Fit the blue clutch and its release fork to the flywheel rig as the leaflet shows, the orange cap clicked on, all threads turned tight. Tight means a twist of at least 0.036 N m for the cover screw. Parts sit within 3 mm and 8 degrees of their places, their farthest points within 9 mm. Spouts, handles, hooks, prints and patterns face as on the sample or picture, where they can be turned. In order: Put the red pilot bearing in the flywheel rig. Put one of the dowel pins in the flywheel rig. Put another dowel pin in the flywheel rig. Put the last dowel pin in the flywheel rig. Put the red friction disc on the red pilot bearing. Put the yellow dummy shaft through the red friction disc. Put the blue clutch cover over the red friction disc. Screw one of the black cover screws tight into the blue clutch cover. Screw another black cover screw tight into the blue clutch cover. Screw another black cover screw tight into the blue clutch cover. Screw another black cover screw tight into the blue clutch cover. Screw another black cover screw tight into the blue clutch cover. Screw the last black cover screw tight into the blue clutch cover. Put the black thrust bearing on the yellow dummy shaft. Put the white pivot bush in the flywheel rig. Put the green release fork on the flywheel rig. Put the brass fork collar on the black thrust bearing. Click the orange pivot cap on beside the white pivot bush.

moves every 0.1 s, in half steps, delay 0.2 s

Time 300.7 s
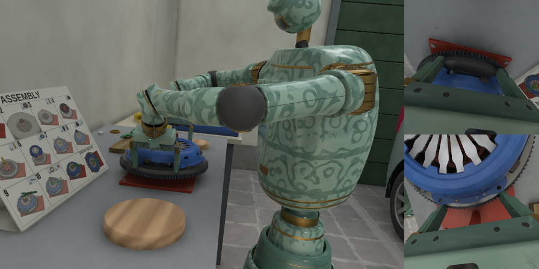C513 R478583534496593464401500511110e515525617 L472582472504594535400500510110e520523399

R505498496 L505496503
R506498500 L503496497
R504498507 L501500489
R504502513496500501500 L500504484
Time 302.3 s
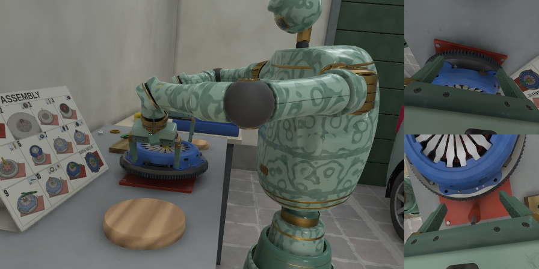C513 R478574539496592461401500512110e519521621 L473573466502593537400499509110e523518393

R435434528520526490460e456468471 L550474426487490497500
R413456537522526490460 L553478421487490497500
R400482543520524490463 L553480421487490497500
R396510546519524493500 L554482418489490497500
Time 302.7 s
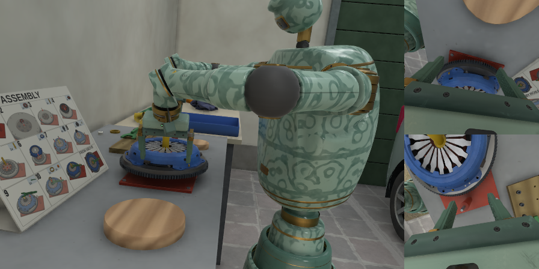C513 R466560545497597474404505529036e512515616 L483567451501596529400501501110e532511382

R398530543519524495500 L553482421489490497500
R407556540522526496500 L554482418487490497500
R424576534522526496500 L554484418487492497500
R451592524520524498500 L554484418487492497500
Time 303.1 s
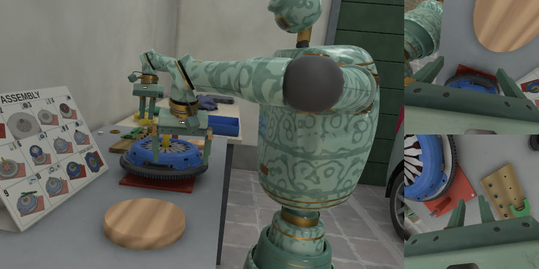C513 R446565554500599488411505546028e502516606 L494563434500598521400502494110e545507371

R473592514516522500500 L555484420489490497500
R490572507511514501500 L557482420489490497500
R497548505 L554482418487490497500
R501526502 L554482418487490499500
